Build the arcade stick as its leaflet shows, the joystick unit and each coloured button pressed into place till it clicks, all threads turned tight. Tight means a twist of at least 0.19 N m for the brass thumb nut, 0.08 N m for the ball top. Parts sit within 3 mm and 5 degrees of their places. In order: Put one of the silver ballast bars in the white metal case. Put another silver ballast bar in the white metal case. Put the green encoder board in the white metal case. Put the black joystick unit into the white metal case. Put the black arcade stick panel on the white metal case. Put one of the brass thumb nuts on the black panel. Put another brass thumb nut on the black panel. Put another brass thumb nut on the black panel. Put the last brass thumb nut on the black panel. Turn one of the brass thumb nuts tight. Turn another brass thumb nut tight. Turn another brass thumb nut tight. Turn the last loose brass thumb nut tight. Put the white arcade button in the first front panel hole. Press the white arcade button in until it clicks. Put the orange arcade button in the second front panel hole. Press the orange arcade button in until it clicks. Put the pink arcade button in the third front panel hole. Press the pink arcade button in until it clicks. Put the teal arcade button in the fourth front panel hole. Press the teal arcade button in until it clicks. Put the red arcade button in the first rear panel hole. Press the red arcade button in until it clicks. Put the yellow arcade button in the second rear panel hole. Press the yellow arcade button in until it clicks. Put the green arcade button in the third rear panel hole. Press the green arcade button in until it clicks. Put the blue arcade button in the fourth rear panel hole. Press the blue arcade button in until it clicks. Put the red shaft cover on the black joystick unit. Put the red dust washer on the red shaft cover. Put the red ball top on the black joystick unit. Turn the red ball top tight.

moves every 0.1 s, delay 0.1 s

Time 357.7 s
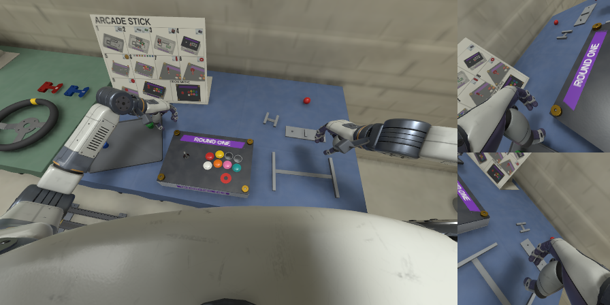C562 R577624321500600500480500598032t515523624i524570625m506571625r490540566l479539559e637536248 L431641358500600500438500422046t515484625i523423626m507423625r490460566l479461560e385607266 E497562

L451506523
L450507522
L455507520
L468511515
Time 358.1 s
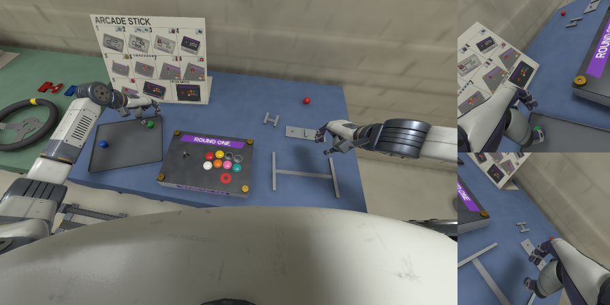C562 R577624321500600500480500598032t515523624i524570625m506571625r490540566l479539559e637536248 L409644368501600500438500422046t515484625i523423626m507423625r490460566l479461560e383602270 E497562

L483514508
L494511503
hold
L500501500
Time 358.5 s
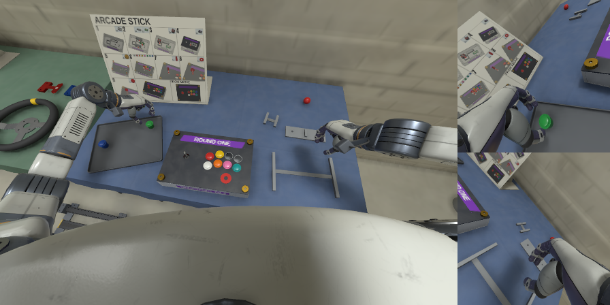C562 R577624321500600500480500598032t515523624i524570625m506571625r490540566l479539559e637537248 L405648370500600500438500422046t515484625i523423626m507423625r490460566l479461560e384602272 E497562

hold
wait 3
L500509498
L500518497
L500523497
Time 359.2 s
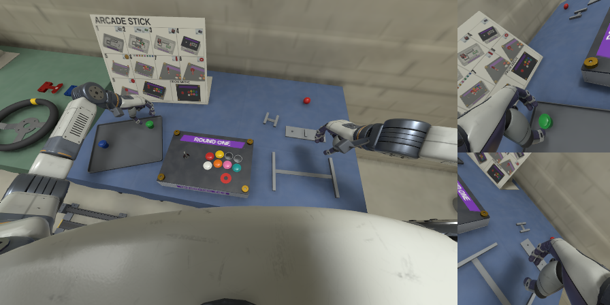C562 R577624321500600500480500598032t515523624i524570625m506571625r490540566l479539559e637537248 L405650370500600500438500422046t515484625i523423626m507423625r490460566l479461560e385603271 E497562

L500520499
L500513500
L500505500
hold
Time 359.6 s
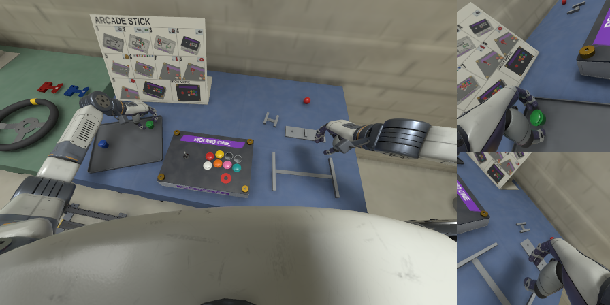C562 R577624321500600500480500598032t515523624i524570625m506571625r490540566l479539559e637536248 L405657369500600500438500422046t515484625i523423626m507423625r490460566l479461560e386605271 E497562

Lt500493500i500506500m500506500
Lt500498500i500501500m500501500
Lt500493499i500504499m500503499r500500499l500500499
Lt500495500i500506500m500505500r500499500l500501500
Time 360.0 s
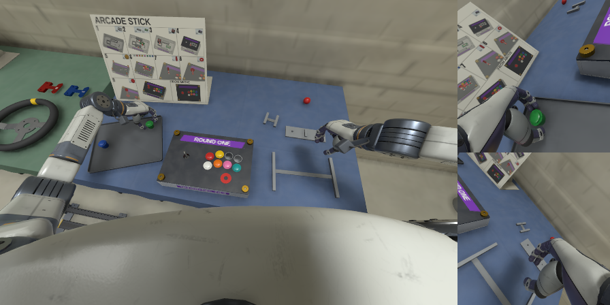C562 R577624321500600500480500598032t515523624i524570625m506571625r490540566l479539559e637536248 L405657369500600500438500422039t515480625i523426626m507426625r490460566l479461560e386605271 E497562

Li500505500m500504500r500499500
Lt500497500i500504500m500504501r500500501
Lt500496500i500505500m500504500
Lt499500500m500505500
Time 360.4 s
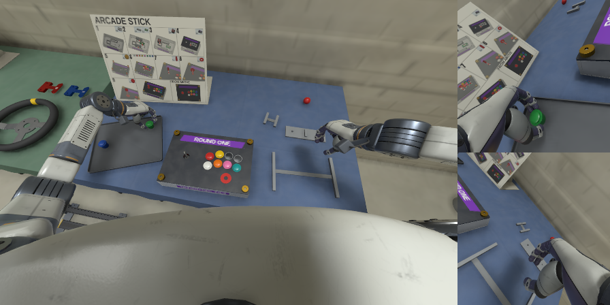C562 R577624321500600500480500598032t515523624i524570625m506571625r490540566l479539559e637537248 L405657369500600500438500422030t515476625i523431626m507430626r490460567l479462560e386605271 E497562

Lt500495499i500502499m500501499r500500499l500499499
Lt501489497i500503498m499502498r500500497l500499498
Lt502483495i499504498m499504498l501500497
Lt501485496i499506499r500500497l501500497
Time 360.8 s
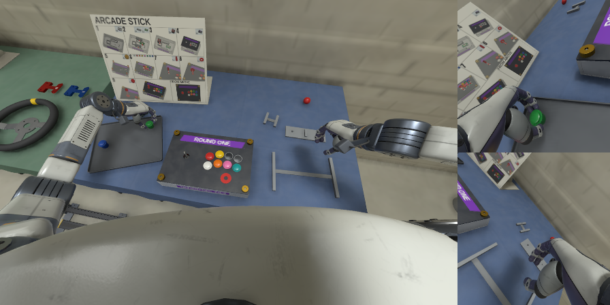C562 R577624321500600500480500598032t515523624i524570625m506571625r490540566l479539559e637537248 L405657369500600500438500422027t516474624i524431625m506431625r490460564l479461558e386605271 E497562

Lt501487497i499507499m500507498r500500497
Lt500489498r500500497l501500497
Li499508498r500500497
Lt500488497r500500497l500500498
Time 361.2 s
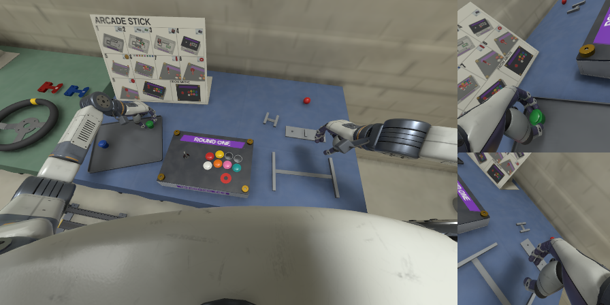C562 R577624321500600500480500598032t515523624i524570625m506571625r490540566l479539559e637537248 L405657369500600500438500422027t515474624i524432625m506431625r490460561l479461555e386605271 E497562

L500495500m500506498r500499497l500500498
L500485500
L502471499t501487496r500499498l500499498
L506458497
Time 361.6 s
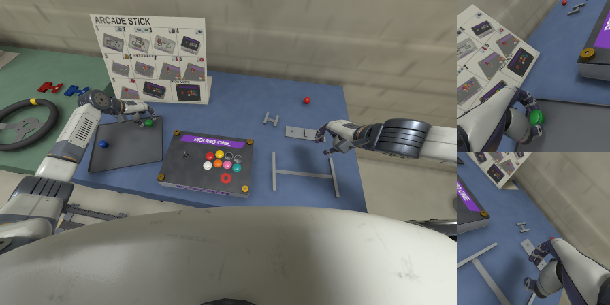C562 R577624321500600500480500598032t515523624i524570625m506571625r490540566l479539559e637537248 L405651369500600500438500422027t515474624i524432625m506431625r490459558l479461553e385604271 E497562

L516456492
L529464486t501487497r499499499l500499499
L541477480499500500500
L546489476
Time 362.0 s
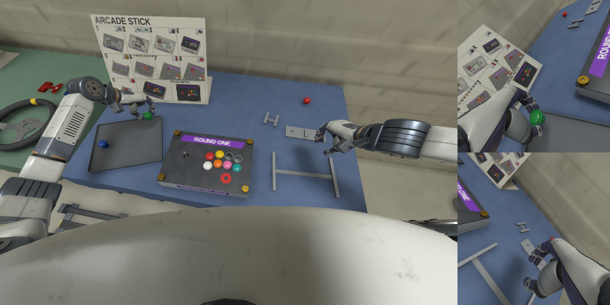C562 R577624321500600500480500598032t515523624i524570625m506571625r490540566l479539559e637537248 L415637364500600500438500421027t515474624i524432625m506431625r490458557l478459551e381601268 E497562

L549497475r500499499l500499500
L550500475
L550500475
L550500475
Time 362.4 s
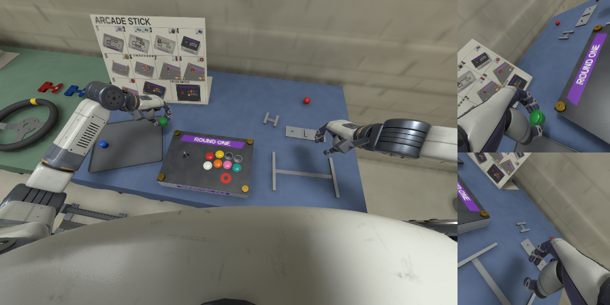C562 R577624321500600500480500598032t515523624i524570625m506571625r490540566l479539559e637537248 L433636355500600500438500421027t515474624i524432625m506431625r490458556l478458551e382604266 E497562

L550500475e516517499
L549501475
L550500475
L549500476
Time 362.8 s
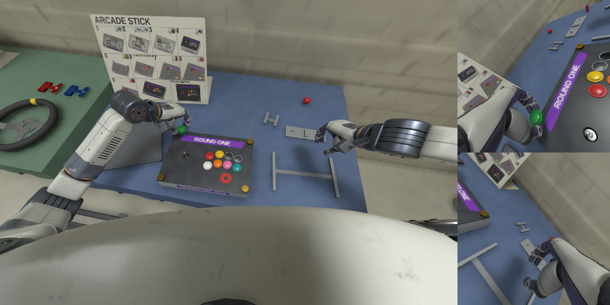C562 R577624321500600500480500598032t515523624i524570625m506571625r490540566l479539559e637536248 L453636345500600500438500421027t515474624i524432625m506431625r490458556l478458551e388611265 E497562

L550500476
L550500475
L550500475
L550500475
